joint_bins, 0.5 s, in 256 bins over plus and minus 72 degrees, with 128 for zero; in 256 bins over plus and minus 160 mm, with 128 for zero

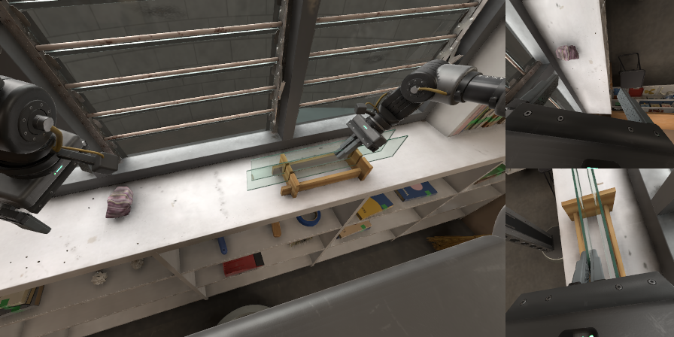R joints 98 65 -116 87 -55 40 -152, 494 -414 116, 0 62 -78, 100 0 0, 5. L joints 140 20 -119 139 -72 20 -97, 402 243 296, 21 31 -93, -90 43 -6, 110. Torso joints 923. Base. Camera 123 -20 613, 61 -17 -78, -27 -96 0

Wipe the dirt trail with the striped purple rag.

128 128 128 129 128 128 128 51 119 144 124 128 132 108 156 255 128 128 128 128
